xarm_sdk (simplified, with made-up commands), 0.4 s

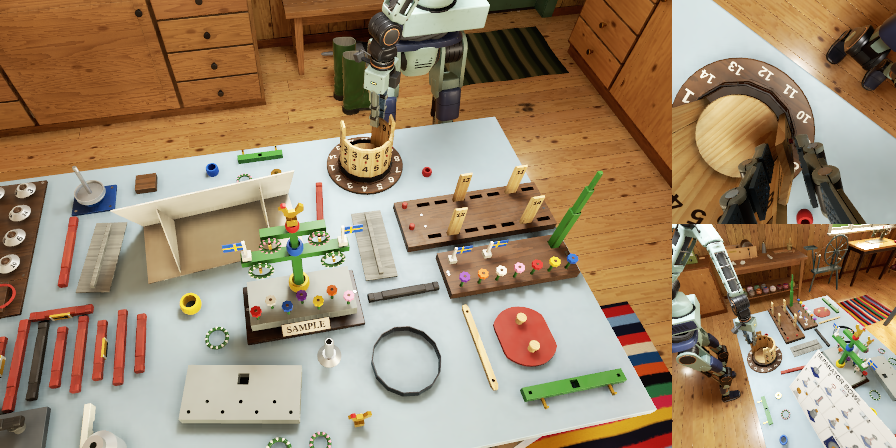R 349 -246 119, 1 0 -100, -77 64 -1, 26. Base. Camera 1403 -585 1108, -57 12 -81, 20 98 0
arm.set_servo_cartesian([348.9, -245.6, 119.0, -179.5, 0.5, -129.6])
arm.set_gripper_position(160)
base.move(0.0, 0.0, 0.0)

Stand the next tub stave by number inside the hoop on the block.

arm.set_servo_cartesian([356.0, -235.7, 204.4, -179.6, -0.1, -128.6])
arm.set_gripper_position(159)
base.move(-0.1, 0.0, 0.0)
